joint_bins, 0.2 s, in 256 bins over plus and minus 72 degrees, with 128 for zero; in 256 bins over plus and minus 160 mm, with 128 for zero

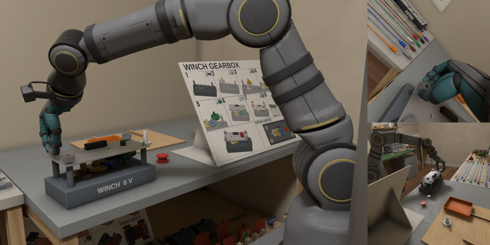R joints -41 20 -4 85 -28 49 53, 503 271 102, -2 0 -100, 100 -4 -2, 15, tips 14 26 103, 19 55 105, 4 54 105. Torso joints 387. Base. Camera -160 508 290, 73 -65 -20, -67 -75 -1

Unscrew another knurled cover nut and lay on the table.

153 128 147 129 162 121 62 0 128 128 128 129 127 128 128 127 127 128 128 128 128
